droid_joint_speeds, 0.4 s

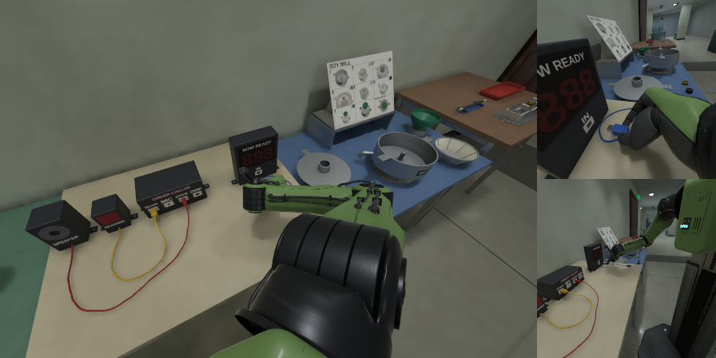R joints -21 55 121 -103 157, 347 -514 48, 52 -35 -78, -55 -83 1, 5, tips 15 32 124, 16 60 125, 7 45 62, -10 43 56. Torso joints 688. Base. Head -60 47. Camera 90 -70 624, 34 -60 -73, -87 -50 0

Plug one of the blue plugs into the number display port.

[0.33, -0.11, -0.30, 0.05, -0.27, 1.00, 0.000, 0.000, 0.000, 0.000, 0.000, 0.000, 0.000, 0.000, 0.000, 0.000, 0.000, 0.000, 0.000, 0.000, 0.000, 0.000, 0.00, 0.00]
